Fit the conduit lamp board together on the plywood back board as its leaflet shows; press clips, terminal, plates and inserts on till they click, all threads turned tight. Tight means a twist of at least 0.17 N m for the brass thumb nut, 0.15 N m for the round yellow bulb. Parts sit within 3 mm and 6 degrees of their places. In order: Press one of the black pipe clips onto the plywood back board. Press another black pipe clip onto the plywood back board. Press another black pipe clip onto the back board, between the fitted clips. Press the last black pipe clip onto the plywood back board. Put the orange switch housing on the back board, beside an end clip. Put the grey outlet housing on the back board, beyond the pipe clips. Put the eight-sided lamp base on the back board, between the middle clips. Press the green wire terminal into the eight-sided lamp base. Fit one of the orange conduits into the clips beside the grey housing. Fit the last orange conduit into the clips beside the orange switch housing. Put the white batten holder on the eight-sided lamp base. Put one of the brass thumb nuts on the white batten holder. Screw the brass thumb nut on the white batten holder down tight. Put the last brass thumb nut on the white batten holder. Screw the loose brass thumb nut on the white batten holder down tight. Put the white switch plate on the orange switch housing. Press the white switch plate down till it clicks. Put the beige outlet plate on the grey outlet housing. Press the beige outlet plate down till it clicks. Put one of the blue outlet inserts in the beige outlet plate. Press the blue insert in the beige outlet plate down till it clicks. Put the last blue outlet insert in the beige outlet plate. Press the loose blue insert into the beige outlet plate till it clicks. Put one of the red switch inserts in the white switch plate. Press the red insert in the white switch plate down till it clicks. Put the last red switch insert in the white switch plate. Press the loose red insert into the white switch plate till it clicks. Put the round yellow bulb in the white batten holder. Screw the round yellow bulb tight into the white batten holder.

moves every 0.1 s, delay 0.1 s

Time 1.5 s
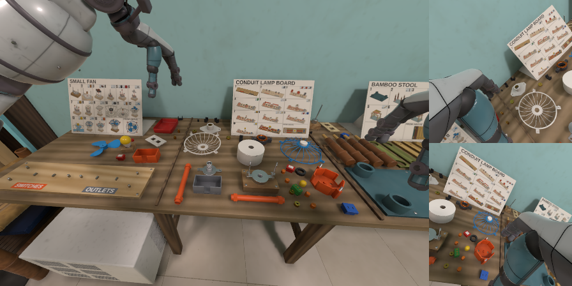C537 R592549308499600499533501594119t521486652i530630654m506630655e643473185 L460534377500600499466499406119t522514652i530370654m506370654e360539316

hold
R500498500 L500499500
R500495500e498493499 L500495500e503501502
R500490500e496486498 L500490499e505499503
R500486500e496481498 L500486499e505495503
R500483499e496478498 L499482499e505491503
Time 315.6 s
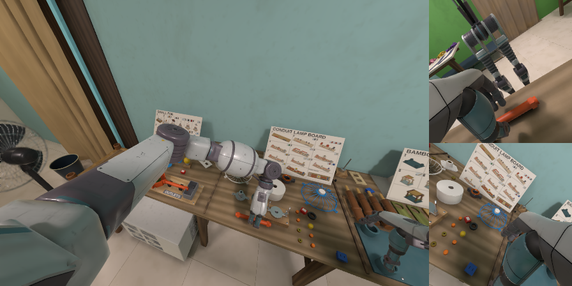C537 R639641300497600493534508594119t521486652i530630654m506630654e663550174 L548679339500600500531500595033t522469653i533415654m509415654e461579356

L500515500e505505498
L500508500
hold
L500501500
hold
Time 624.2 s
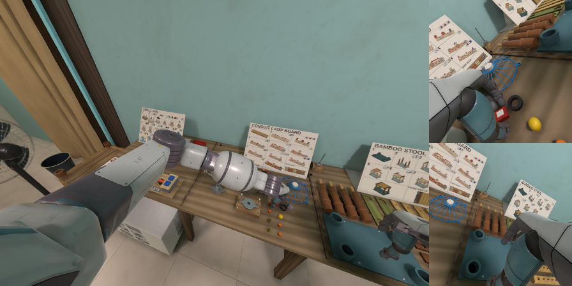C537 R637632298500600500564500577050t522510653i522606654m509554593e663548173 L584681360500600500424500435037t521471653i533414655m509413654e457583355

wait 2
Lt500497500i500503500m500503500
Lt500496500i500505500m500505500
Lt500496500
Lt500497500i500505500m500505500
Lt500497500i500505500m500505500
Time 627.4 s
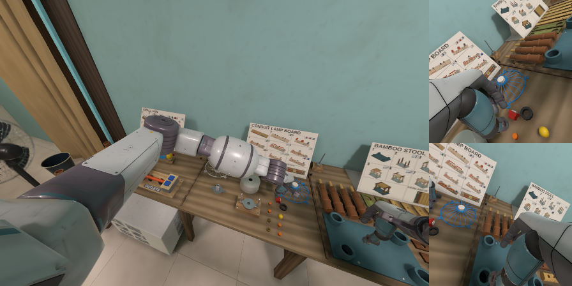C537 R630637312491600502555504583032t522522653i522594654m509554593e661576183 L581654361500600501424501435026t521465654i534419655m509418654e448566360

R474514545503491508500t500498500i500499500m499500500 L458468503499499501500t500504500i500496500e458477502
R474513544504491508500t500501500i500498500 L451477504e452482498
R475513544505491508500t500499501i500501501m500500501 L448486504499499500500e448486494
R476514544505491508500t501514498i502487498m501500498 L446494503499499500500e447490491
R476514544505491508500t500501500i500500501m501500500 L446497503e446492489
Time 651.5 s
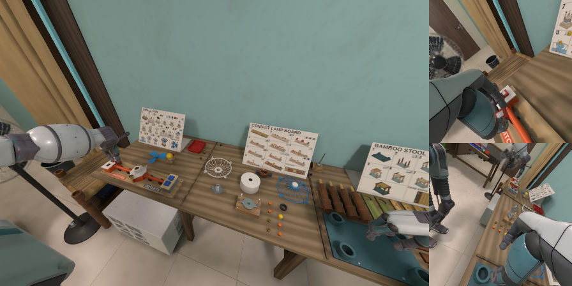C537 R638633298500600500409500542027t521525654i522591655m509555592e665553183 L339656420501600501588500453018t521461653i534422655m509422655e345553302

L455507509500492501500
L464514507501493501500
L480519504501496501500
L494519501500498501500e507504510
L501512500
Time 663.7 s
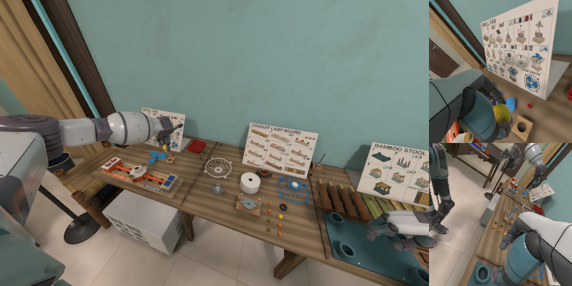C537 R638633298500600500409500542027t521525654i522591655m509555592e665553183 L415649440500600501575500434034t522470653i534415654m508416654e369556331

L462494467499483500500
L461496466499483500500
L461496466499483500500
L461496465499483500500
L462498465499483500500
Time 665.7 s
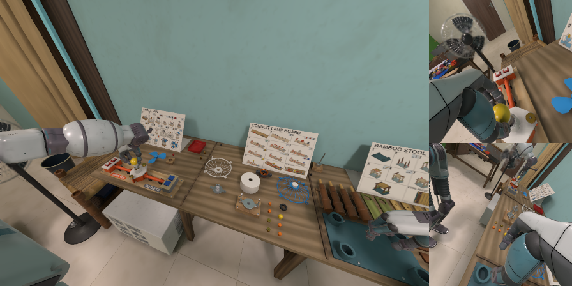C537 R638633298500600500409500542027t521525654i522591655m509555592e665553183 L379652409500600500599500483034t522470653i534415655m508416654e352554313

L499508500
L500508500
L500508500
hold
hold
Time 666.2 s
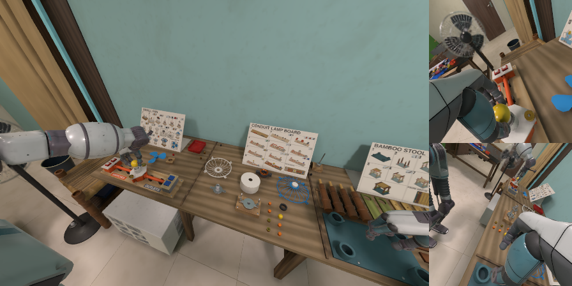C537 R638633298500600500409500542027t521525654i522591655m509555592e665553183 L379656409500600500599500483034t521470653i534415655m508416654e352555313

hold
hold
L500501501500522500500
L500501501500544501500
L500502499501552501500
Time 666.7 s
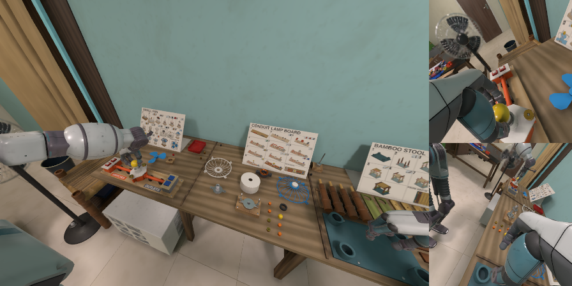C537 R638633298500600500409500542027t521525654i522591655m509555592e665553183 L379656409500600499592499462033t521470653i534415655m508416654e347554306

L499501499501552500500
L499501500501549499500
L500501500501545499500
L501501500502539500500
L501501500502531499500
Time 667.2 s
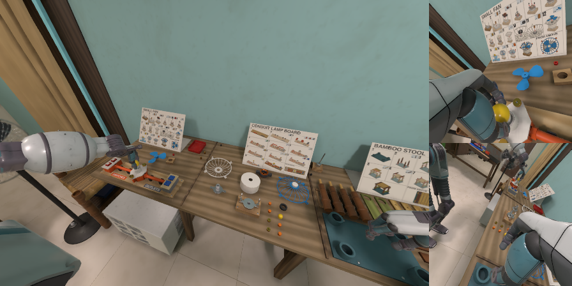C537 R638633298500600500409500542027t521525654i522591655m509555592e665553183 L379656409499600498528499404033t521469653i534415655m508416654e339550291

L500501500501525499500
L500501501501524499500
L500501501501523499500
L500501501501522500500
L500501501501521500500
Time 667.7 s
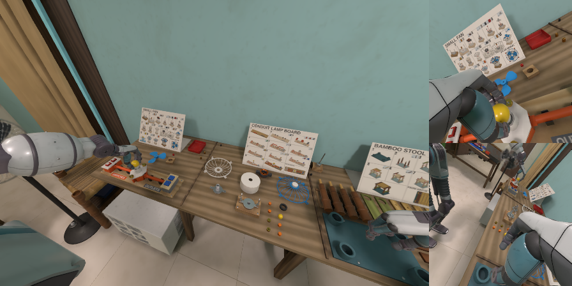C537 R638633298500600500409500542027t521525654i522591655m509555592e665553183 L379657409500600499485499401033t521469653i534415655m508416654e338550288

L500501501501520500500
L500501501501520499500
L500501501500520499500
L500501501500522500500
L500502501500525500500i498510497
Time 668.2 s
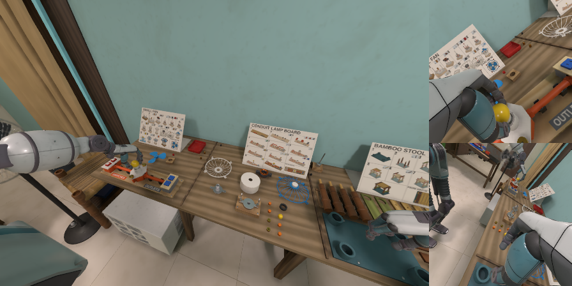C537 R638633298500600500409500542027t521525654i522591655m509555592e665553183 L379657409500600499445499416033t522469653i534415655m508416654e339551292

L500502501500526500500
L500502501500526500500e509503518
L500502501500531499500
L500501501500541499500
L500502501500537500500
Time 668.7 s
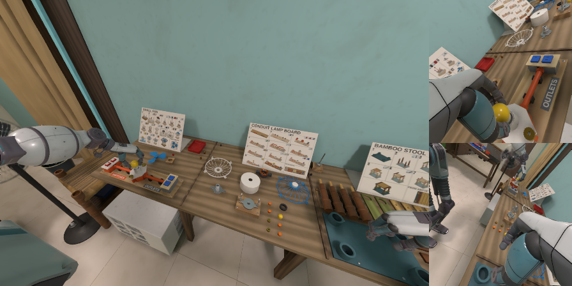C537 R638633298500600500409500542027t521525654i522591655m509555592e665553183 L379656408499600500414499449033t522469653i534415654m508416654e343552299

L501501501499520500500
Lt500484497
hold
hold
Lt500490498i499506499m500505499
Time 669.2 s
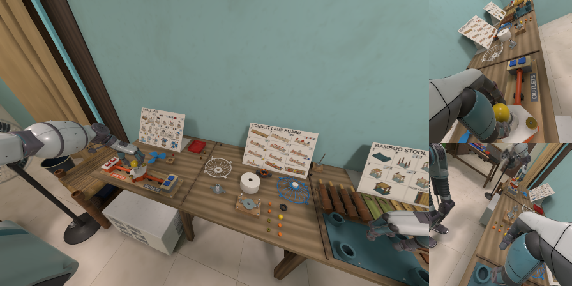C537 R638633298500600500409500542027t521525654i522591655m509555592e665553183 L379656408500600500402500481034t522470653i534415654m508416654e348555307

Lt500498500i500501500m500501500
Lt501500500i500499500m500499500
Lt500501500
Li500499500m500499500
L500501500t500501500i500499500m500499500
Lt500504500i500496500m500496500
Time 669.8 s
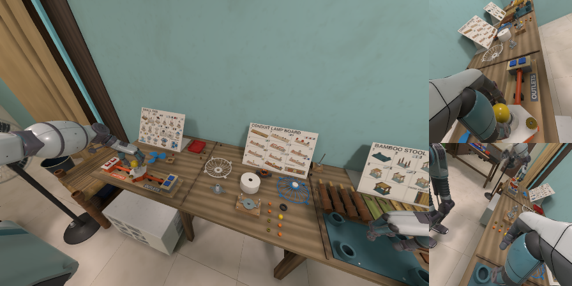C537 R638633297500600500409500542027t521525654i522591655m509555592e665553183 L379656408500600500402500481038t522472653i534413655m508414655e348555307

Lt500507500i500493500m500492500
Lt500505500m501493500
Li500497500
hold
hold
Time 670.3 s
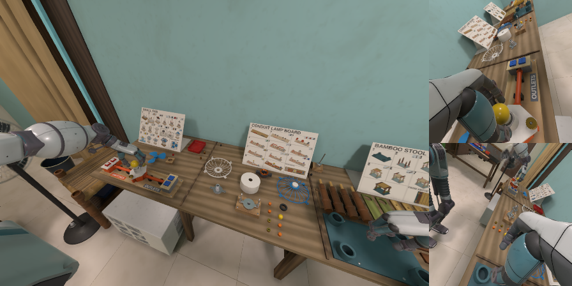C537 R638633297500600500409500542027t521525654i522591655m509555592e665553183 L379656408500600500402500481051t522478653i534407655m509406655e348555307

L500500500500493500500
L500500499500476500500
L499499498501462500500
L499498497501463499500
L500498498501470499500
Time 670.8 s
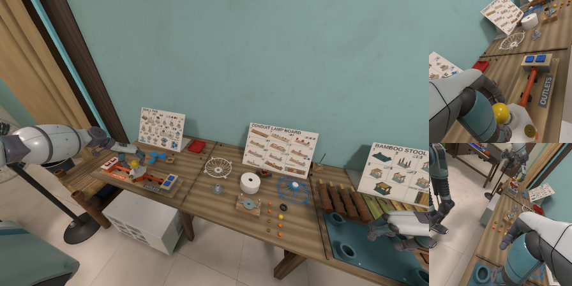C537 R638633298500600500409500542027t521525654i522591655m509555592e665553183 L379656408500600499420499440051t522478653i534407655m509406655e342552297

L500499500501474500500
L501500501501475500500
L501499501501476500500
L501498500501478499500
L500497499502480499500
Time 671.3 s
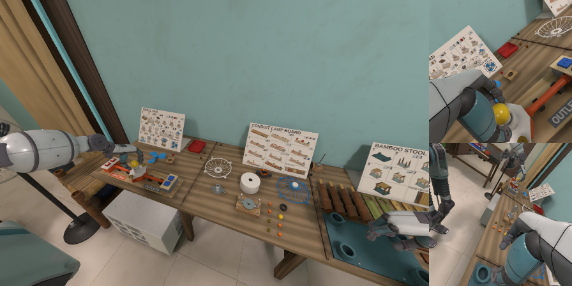C537 R638633297500600500409500542027t521525654i522591655m509555592e665553182 L379656408500600499455499410051t522478653i534407655m509406655e338550289

L501498499501481500500
L501498500500480500500
L500498501500479500500
L500498501500477500500
L501498500500476501500
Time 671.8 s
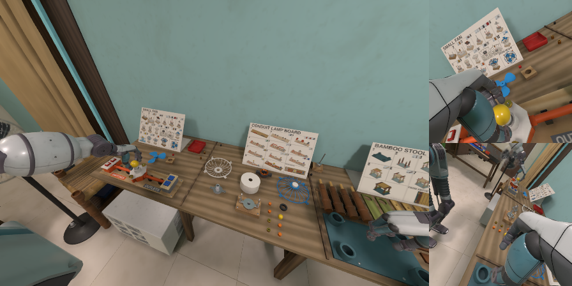C537 R638633297500600500409500542027t521525654i522591655m509555592e665553182 L379655408501600499494499400051t522478653i534407655m509406655e337549287

L501498500500476501500
L500497501500474500500
L500497501500467500500
L500497501500461501500
L501499501499456501500e515502531
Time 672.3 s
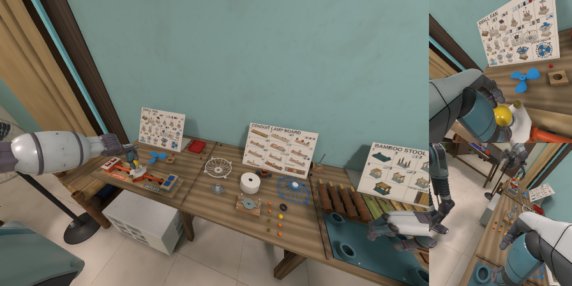C537 R638633298500600500409500542027t521525654i522591655m509555592e665553183 L379653408501600501549500413051t522478653i534407655m509406655e339551292

L501500500499452501500
L500499501499458501500
L502501500499482502500
L500501499
L500500499499500501500
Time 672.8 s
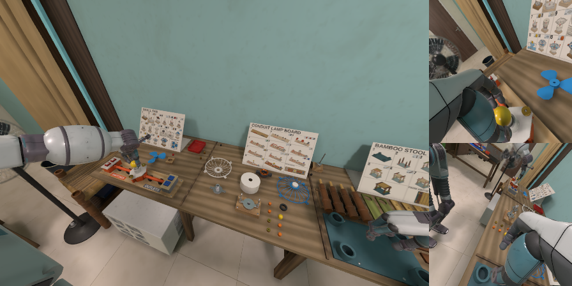C537 R638633298500600500409500542027t521525654i522591655m509555592e665553182 L379653408500600501585500447051t522478653i534407655m509406655e345552303

L499500499499499500500t500498500m500501500
L500501500499484500500t500495500i500504500m500505500
L500501501500464500500t500494500i500505500
L502501501499468500500i500505500m500505500
L502500501499485500500t499496500i500505500m500505500
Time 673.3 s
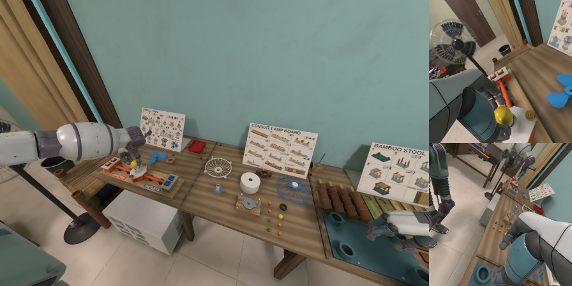C537 R638633298500600500409500542027t521525654i522591655m509555592e665553183 L379653408500600501598500480040t522472653i534411655m509411655e351553311

Lt499496500i500505500m500505500
Li500505500m500501500
Lt500501500i500505500
Lt500496499i499501500m500503499
Lt501490498i499503499m500506498
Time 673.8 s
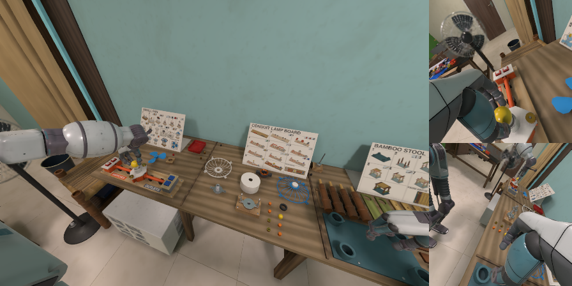C537 R638633298500600500409500542027t521525654i522591655m509555592e665553183 L379653409500600501599500484036t521471653i534416655m509413655e352554313

L500501500500501500500t501491498
L500500500500516500500t501491498i499504498
L500500500500537500500
L499500499500549500500t500490498i500505499m500506498
L499500498501552500500t500488497i500505499
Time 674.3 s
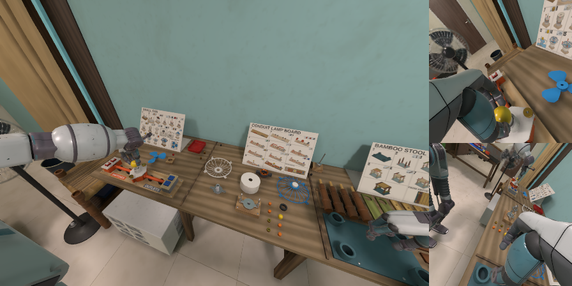C537 R638633298500600500409500542027t521525654i522591655m509555592e665553183 L379653409500600499581500441034t522469653i534415654m509414654e345552303

L499500499501550500500t500487497i499506499m500507498
L499500499501546499500
L499500499501541499500
L499500499501533499500
L499500499501527499500
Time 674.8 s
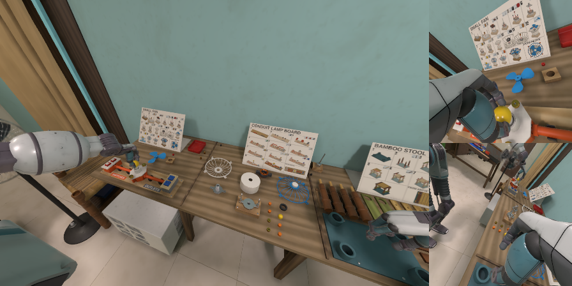C537 R638633298500600500409500542027t521525654i522591655m509555592e665553183 L379654408499600499514499401033t522469653i534415654m509414654e338550288

L499500500500524499500
L499500500500523499500
L499500500500523499500
L499500500500522499500
L498500500500521499500
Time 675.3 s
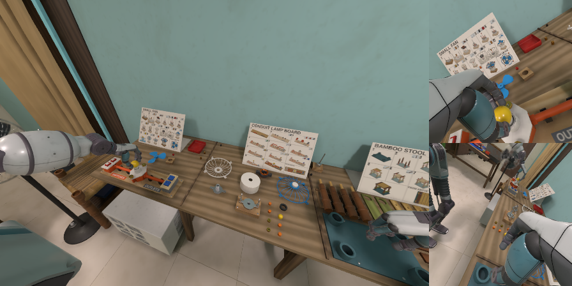C537 R638633298500600500409500542027t521525654i522591655m509555592e665553183 L379654408500600500470499405033t522469653i533415654m509414654e337549287

L498500500500520500500
L499500500500520500500t499488498
L499500500500523500500
L499500500499525500500
L500501500499526500500
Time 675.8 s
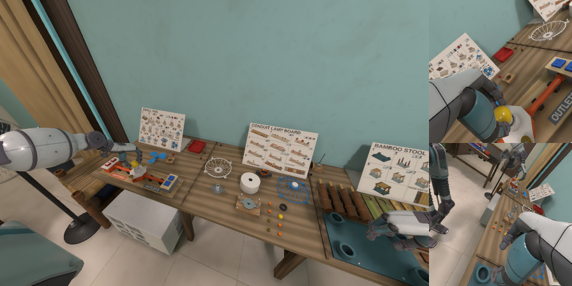C537 R638633298500600500409500542027t521525654i522591655m509555592e665553183 L379653408499600500433500426033t522469653i534415654m509414655e339550291

L500501500499527500500e510503521
L500501500499532500500
L500501501499539500500
L500501500499535500500
L501501500499518500500
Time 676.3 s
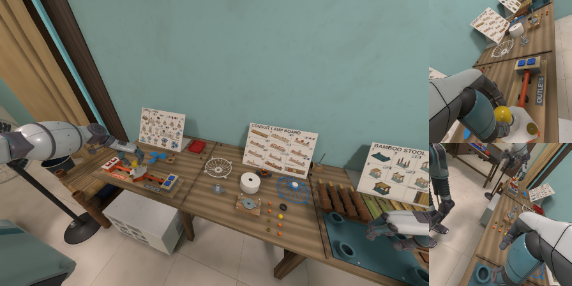C537 R638633298500600500409500542027t521525654i522591655m509555592e665553183 L379654408500600501403500477033t521469653i533416654m509414655e346554305

L501501500499505500500
hold
hold
Lt499493499i500503500m500504499
Lt500499500i500501500m500501500
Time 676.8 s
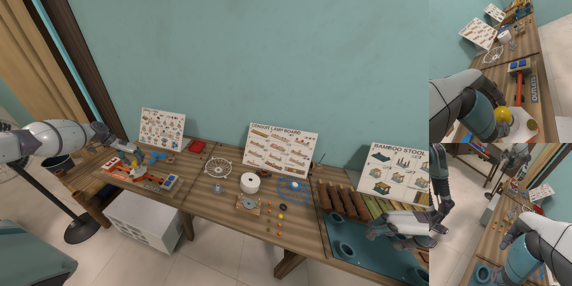C537 R638633298500600500409500542027t521525654i522591655m509555592e665553183 L379654408500600500402500482033t521469653i534416654m509414655e347554306

Lt500501500i500499500m500499500
hold
Lt500500499i500498500m500499500
Lt500501500i500498500m500498500
Lt500504500i500495500m500495500
Lt500508500i500493500m500491500
Lt500506500m500494500
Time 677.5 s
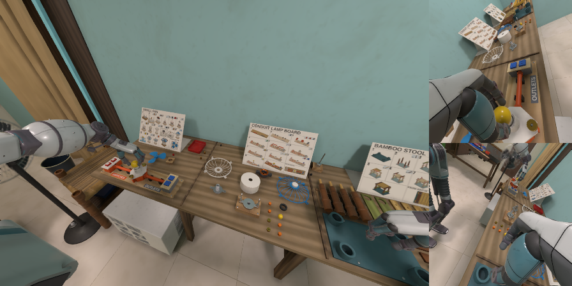C537 R638633298500600500409500542027t521525654i522591655m509555592e665553183 L379654408500600500402500482040t521473653i534413654m509411655e347554306

Lm500498500
hold
hold
L499500500500491500500t500499500
L499500500500473500500
L500499499500461500500
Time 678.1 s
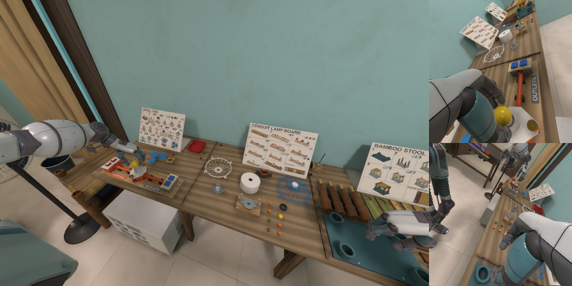C537 R638633298500600500409500542027t521525654i522591655m509555592e665553183 L379654408500600500403500477051t521478653i534407654m509406655e347554305

L500498499501464499500
L500498499501471499500
L500499500501474500500
L501500501501475500500
L502499501501476500500
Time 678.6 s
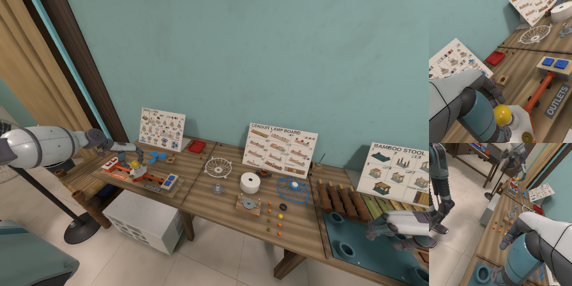C537 R638633298500600500409500542027t521525654i522591655m509555592e665553183 L379654408500600499438499422050t521477653i534407654m509406655e338550290

L501499500501478500500
L501499500502479499500
L501500500501480500500
L501500500500480500500
L501500500500478500500
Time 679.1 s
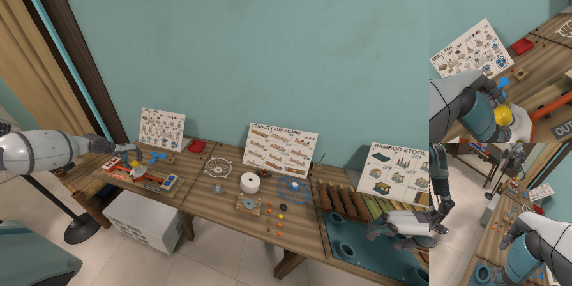C537 R638633298500600500409500542027t521525654i522591655m509555592e665553183 L379654408500600499471499404050t521477653i534407654m509406655e337549287

L501500500501477500500
L501499501501476500500
L501499501500476501500
L501500501500471501500
L500501501500464500500
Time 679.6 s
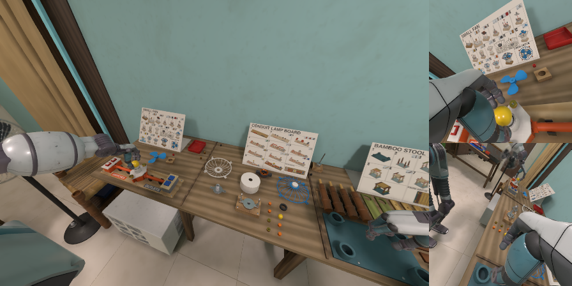C537 R638633298500600500409500542027t521525654i522591655m509555592e665553183 L379654409501600500514500401050t521477653i534407654m509406655e337549288

L501501501499459500500e512504527
L501501501499453501500
L501498501499448501500
L502498501499469502500
hold
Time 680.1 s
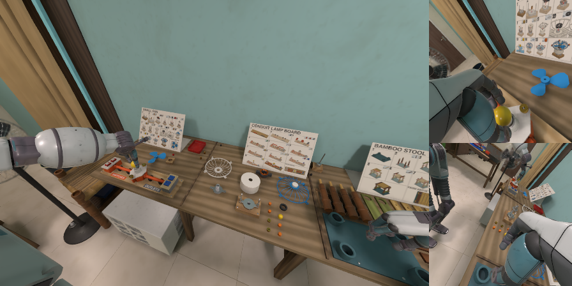C537 R638633298500600500409500542027t521525654i522591655m509555592e665553183 L379653409502600501583500445050t521477653i534407654m509406655e345552303

L500501499499499501500
hold
L499500499499495500500t500498500i500502500m500503500
L500501501499476500500t500495500i500505500m500506500
L501501502500463500500
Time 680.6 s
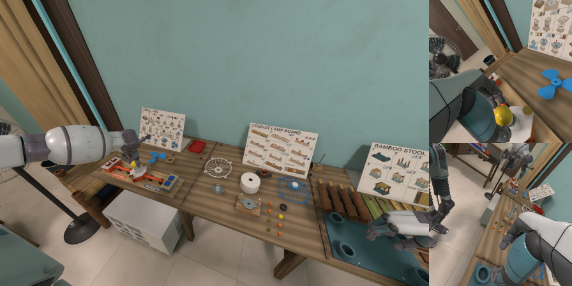C537 R638633298500600500409500542027t521525654i522591655m509555592e665553183 L379653409501600500589500454048t521477653i534408654m509408655e348553308

L503501501499474501500t500495500i500504500m500506500
L501500500499491501500t500496500i500504500m500506500
Lt500496500i500504500m500501500
Lt500501500i500504500
Li500505500m500499499
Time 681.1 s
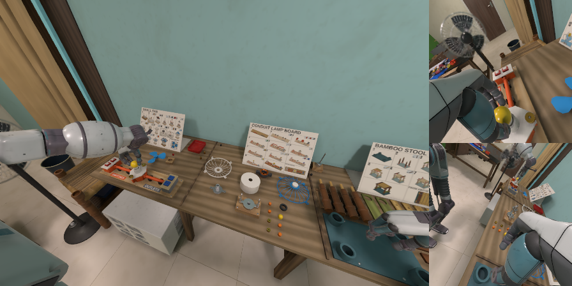C537 R638633298500600500409500542027t521525654i522591655m509555592e665553183 L379653409500600500599500483037t521472654i534414655m509413655e352554313

Lt500495499i500501500m500504499
Lt501488498i499503499m500507498
L500500500500505500500t501485497i499504498m500508498
L500500500500524500500t501489498m500506499
L500500500500543500500i499504499m500505499
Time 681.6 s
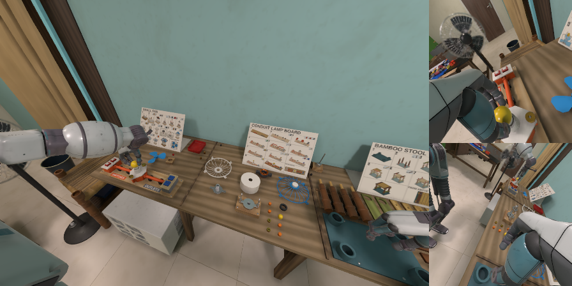C537 R638633298500600500409500542027t521525654i522591655m509555592e665553183 L379654408500600500597500476035t522470653i534415654m509415654e349553309

L499500499500551500500
L499500499501552500500t501488497i499505499m500506498
L500500499501548499500t500487497i499506499m499507498
L499500499501544499500t499486497
L499500499501538498500
